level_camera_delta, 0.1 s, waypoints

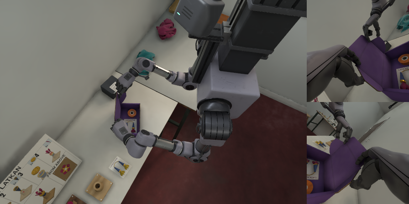R -123 1057 640, -43 84 -34, -42 -52 -74, 34, tips 14 12 125, 23 79 125, 5 43 74, -11 40 66, -27 37 60. L -123 1058 425, -42 84 35, 41 52 -75, 22, tips 13 -19 124, 22 -69 125, 5 -43 71, -11 -40 64, -27 -38 57. Base. Camera 1243, 6 87 49, 100 -7 0

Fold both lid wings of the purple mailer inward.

R502500497490506498499t502503500i500501500m500500499r500500500l500500500 L503500504510494498510t502506500i501489501m500500503r500500502l500500502 B500501500
